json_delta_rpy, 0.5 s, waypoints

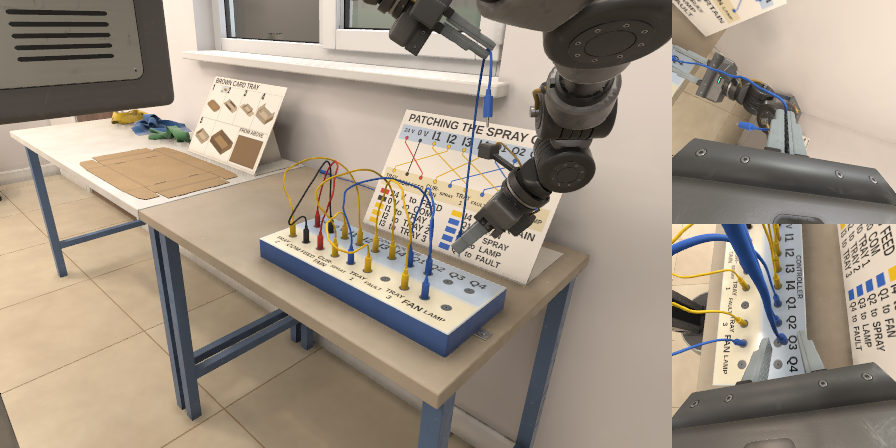R 587 -254 866, -5 60 -80, 98 17 7, 36. L 550 -260 1176, 57 -65 -50, 25 -44 86, 2. Base. Camera -83 -601 1208, 65 64 -40, 70 -71 1

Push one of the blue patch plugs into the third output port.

{"right": {"position": {"x": -0.3, "y": -0.4, "z": 0.6}, "grip": 0.00}, "left": {"position": {"x": 0.0, "y": 0.1, "z": 0.1}, "grip": 0.00}, "base": {"forward": 0.1, "left": 0.0, "turn_left": 0.0}}
